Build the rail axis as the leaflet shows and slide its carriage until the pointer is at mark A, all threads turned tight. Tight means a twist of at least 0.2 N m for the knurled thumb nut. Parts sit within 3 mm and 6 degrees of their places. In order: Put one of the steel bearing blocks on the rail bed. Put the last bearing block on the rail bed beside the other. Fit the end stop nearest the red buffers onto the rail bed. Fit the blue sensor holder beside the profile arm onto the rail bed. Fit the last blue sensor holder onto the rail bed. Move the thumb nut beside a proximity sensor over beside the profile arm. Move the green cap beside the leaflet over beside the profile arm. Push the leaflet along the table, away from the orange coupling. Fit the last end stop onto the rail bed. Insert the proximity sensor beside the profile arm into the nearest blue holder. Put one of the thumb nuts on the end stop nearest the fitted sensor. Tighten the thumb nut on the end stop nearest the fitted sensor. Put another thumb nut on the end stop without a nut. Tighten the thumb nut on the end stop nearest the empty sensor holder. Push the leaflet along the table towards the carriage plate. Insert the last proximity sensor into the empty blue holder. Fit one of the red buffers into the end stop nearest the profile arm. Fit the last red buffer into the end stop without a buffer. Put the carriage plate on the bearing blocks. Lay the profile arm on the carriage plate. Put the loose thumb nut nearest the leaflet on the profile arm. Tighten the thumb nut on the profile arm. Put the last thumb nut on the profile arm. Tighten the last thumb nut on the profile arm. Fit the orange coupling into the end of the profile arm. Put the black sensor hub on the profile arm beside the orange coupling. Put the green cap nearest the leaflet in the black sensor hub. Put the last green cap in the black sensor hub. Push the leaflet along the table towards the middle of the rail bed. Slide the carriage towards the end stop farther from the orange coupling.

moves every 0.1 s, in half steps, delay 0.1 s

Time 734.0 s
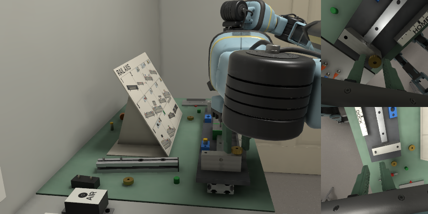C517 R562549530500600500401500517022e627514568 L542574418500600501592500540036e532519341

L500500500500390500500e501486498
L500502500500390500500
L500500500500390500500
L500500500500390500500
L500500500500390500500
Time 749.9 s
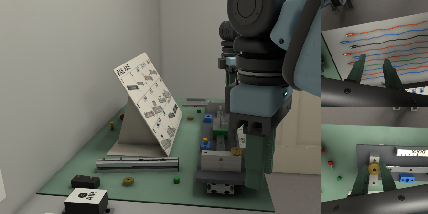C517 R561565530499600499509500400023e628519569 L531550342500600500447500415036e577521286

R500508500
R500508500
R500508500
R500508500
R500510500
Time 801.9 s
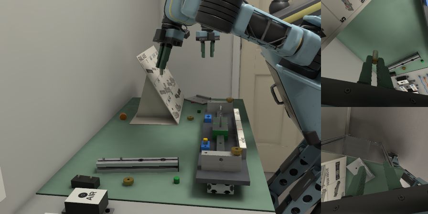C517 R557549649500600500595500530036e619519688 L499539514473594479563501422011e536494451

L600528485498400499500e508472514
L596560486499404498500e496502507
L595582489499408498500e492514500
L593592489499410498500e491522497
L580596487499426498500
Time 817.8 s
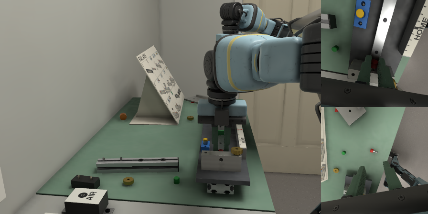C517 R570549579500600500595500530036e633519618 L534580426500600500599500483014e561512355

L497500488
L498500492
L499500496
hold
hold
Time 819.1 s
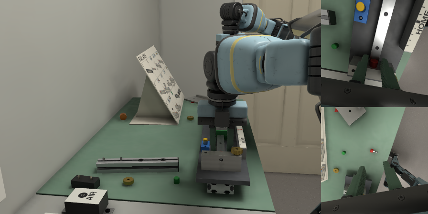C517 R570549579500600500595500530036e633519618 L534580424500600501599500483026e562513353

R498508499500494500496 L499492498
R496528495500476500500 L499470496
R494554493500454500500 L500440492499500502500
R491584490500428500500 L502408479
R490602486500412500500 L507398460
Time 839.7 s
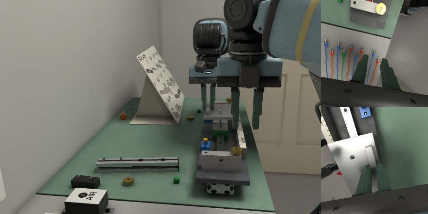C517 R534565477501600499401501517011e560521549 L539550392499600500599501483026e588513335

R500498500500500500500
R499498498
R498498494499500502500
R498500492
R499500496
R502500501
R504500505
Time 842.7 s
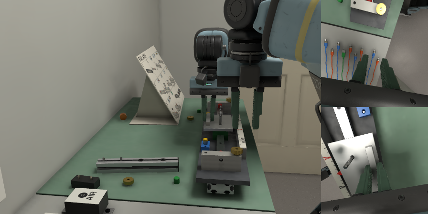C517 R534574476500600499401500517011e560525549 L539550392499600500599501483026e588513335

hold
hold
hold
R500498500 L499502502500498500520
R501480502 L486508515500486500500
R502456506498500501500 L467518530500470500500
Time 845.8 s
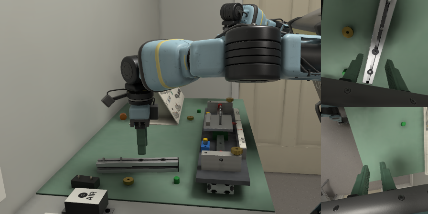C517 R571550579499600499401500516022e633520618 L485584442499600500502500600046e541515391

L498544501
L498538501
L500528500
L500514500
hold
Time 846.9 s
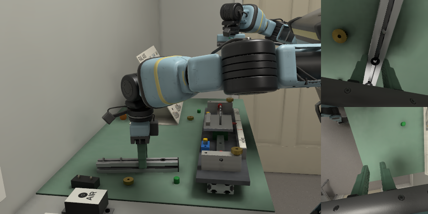C517 R571550579499600499401500517022e633520618 L484594442499600500502500600030e540521392

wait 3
L509482516500518500500
L520460534500538500500
L530434554500560500500
L542416565500576500500e499454523
L554410572500584500500e501450525
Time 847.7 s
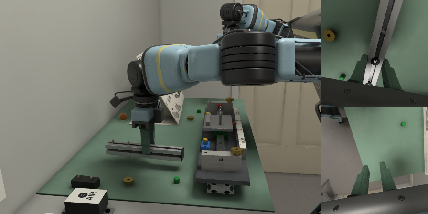C517 R570550579499600499401500517022e633520618 L489585451500600499535501594030e540517394

L565414573500584500500e504452522
L579426564500580500500e507458510
L594438556500576500500e507464504
L603444547502570499500e505470503
L611454543501564498500e507474502
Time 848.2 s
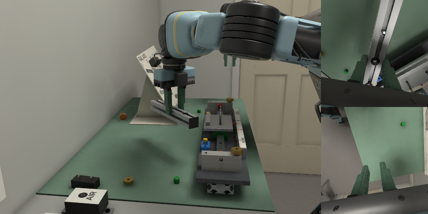C517 R570550579499600499401500517022e633520618 L510564468499600499590502544030e541505398

L614458539499560498500e507470510
L611460538499558498500e506472519
L599470533499552498500e503482524
L577484527501540498500e502488520
L549510517501524498500
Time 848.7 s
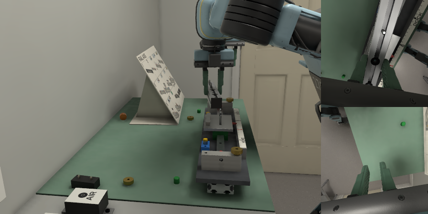C517 R571550579499600499401500517022e633520618 L539555479499600499600501492030e543498402

L521526508502512499500
L507524502
hold
hold
hold
L500500500
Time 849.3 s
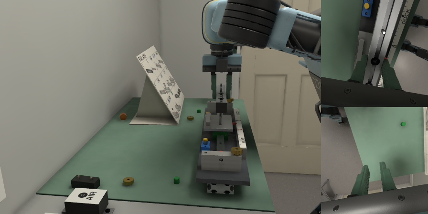C517 R571550579499600499401500517022e633520618 L543559481500600500599500483030e542499404

L498504501
L498506501
L500506500
L500508500
L500508500
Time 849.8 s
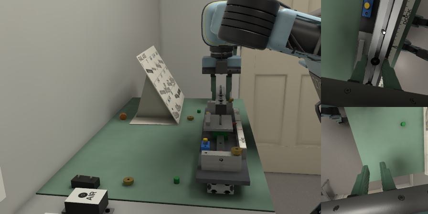C517 R570550579499600499401500517022e633520618 L543561481500600500599500483030e542500404

L501508502
L501508502
L500508500
L500508500
L502508501
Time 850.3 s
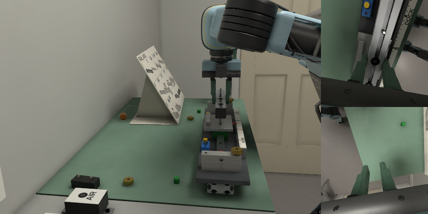C517 R570550579499600499401500517022e633520618 L543563481500600500599500483030e541502404

L502506501
L500504500
L499502496
L498504494
L499506498
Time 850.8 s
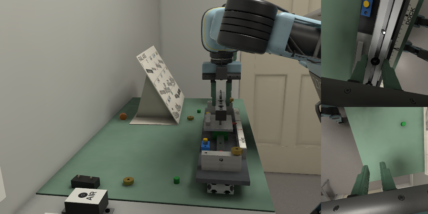C517 R571550579499600499401500517022e633520618 L543565480500600500599500483030e541502404

L501506502
L501508502
L501510502
L500510500
L500510500
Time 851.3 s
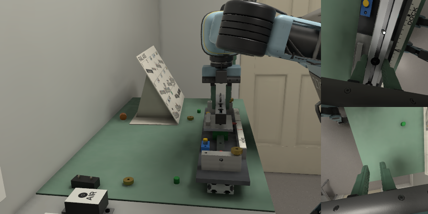C517 R571550579499600499401500517022e633520618 L543568481500600500599500483030e541504404

L500510500
L500510500
L500508500
L500508500
L500508500
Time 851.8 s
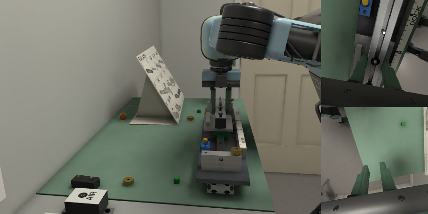C517 R570550579499600499401500517022e633520618 L543571481500600500599500483030e540506404

hold
hold
L501504502499500498510
hold
L500502500
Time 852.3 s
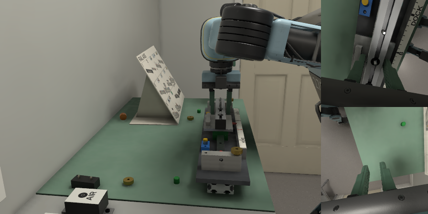C517 R571550579499600499401500517022e633520618 L543572481500600500599500483040e540506405

hold
R494502495500500500520 L500494500
R479514485500496500500 L501476498
R460530472500494500500 L499462490
R439546455500490500500 L497466468
R423558443500488500500 L495476441e513480438
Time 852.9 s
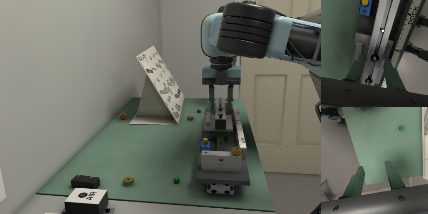C517 R566553576500600499401500514042e628520617 L543567480500600500599500483040e541504403

R415564437500486500500 L494480410
R413564438501486502500e404514464 L495478391
R412566436501484502500e409516460 L495478383500500500500
R413564438501484502500 L494478381
R415564439501486502500 L494480379
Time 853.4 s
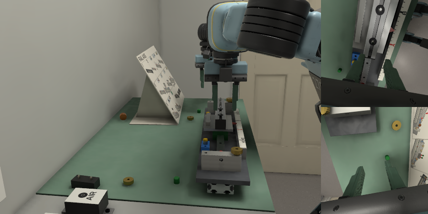C517 R544570560500600499400500501042e603524609 L542561456500600500599500483040e548502379

R421558444501488502500 L494480379
R439544457501490502500 L494480379e574514399
R461528474501494502500 L494478381e581516405
R482512489 L494478381e583524415
R495504497 L495480383498500501500e583526428
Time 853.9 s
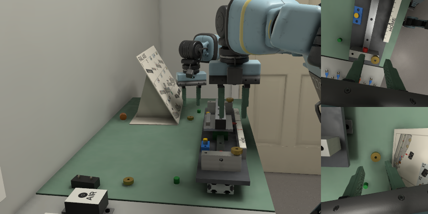C517 R526583547500600500400500491042e586530596 L541555423500600501599500484040e566506351

L495480385
L494480393
L495486418
L495490447
L497496476500500500500
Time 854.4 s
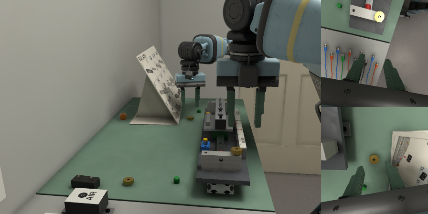C517 R526584546499600500400499491042e585530596 L540550395500600501599500484040e586514336

hold
hold
R500518500
R502536499
R502546499499500498500
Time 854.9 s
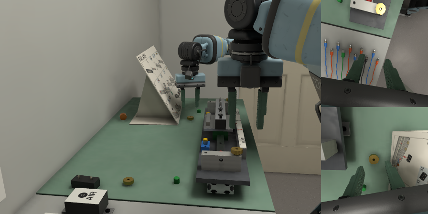C517 R525585546499600500400499491042e585531596 L539550392500600501599500484040e588515335

R500542500
R500536500
R500528500
R500516500
hold
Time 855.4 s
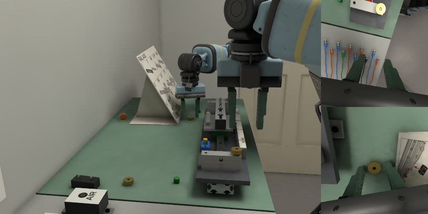C517 R526595546500600500400500491042e585536595 L539550392500600501599500484040e588515335

hold
R500500500500500500460
R500500500500500500460
R500500500500500500460
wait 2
R500500500500500500466
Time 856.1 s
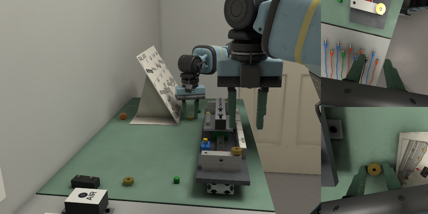C517 R526596546500600500400500491027e585536595 L539550392500600501599500484040e588515335

hold
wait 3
R501476496500496500500
R505450488500486500500
R510432464500460500500
R517428437500434500500
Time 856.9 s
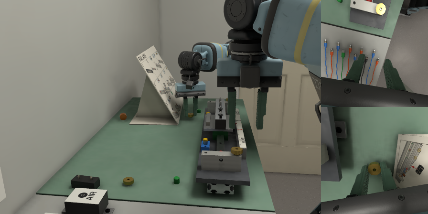C517 R526591545500600500401500487024e585534595 L539550392500600501599500484040e588515335

R521422417500416500500e466458470
R525420409500406500500
R527422407500402500500
R526428405500400500500
R526442405500400500500
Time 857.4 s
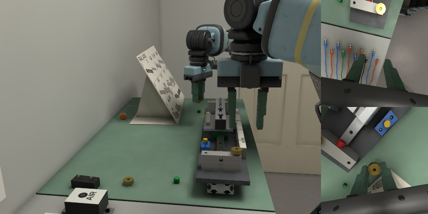C517 R532570524499600500439499421024e577524587 L539550392500600501599500484040e588515335

R526458405500400500500
R526472405500400500500
R526482405499400498500
R524486405500400500500e468488426
R524490412500406500500e473488429
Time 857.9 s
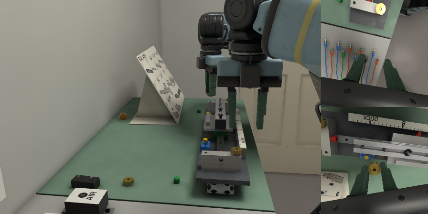C517 R540559498500600499528500404024e566519570 L539550392500600501599500484040e588515335

R519492430500426500500
R513496452500450500500
R508496477498474501500
hold
hold
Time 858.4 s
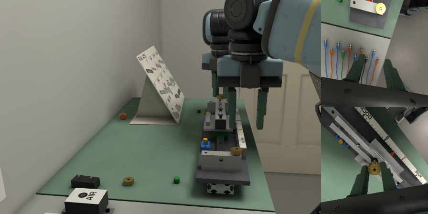C517 R544558482500600499577500436024e561518556 L539550392500600501599500484040e588515335

hold
hold
R500504500
R498508501
R498510501
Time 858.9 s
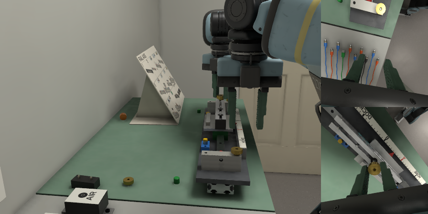C517 R544558482500600499577499436024e561518556 L539550392500600501599500484040e588515335

R500508500
R500508500
R500508500
R500510500
R500510500
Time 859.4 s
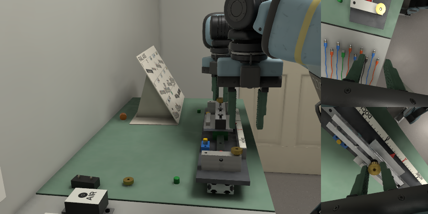C517 R544561482500600499577499436024e561519557 L539550392500600501599500484040e588515335

R500512500
R500510500
R500510500
R500510500
R500512500
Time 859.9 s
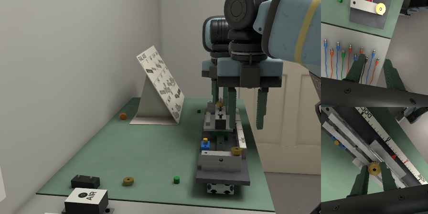C517 R544564482500600499577499436024e561521557 L539550392500600501599500484040e588515335

R500510500
hold
hold
R500500500
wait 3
R500500500500500500512
hold
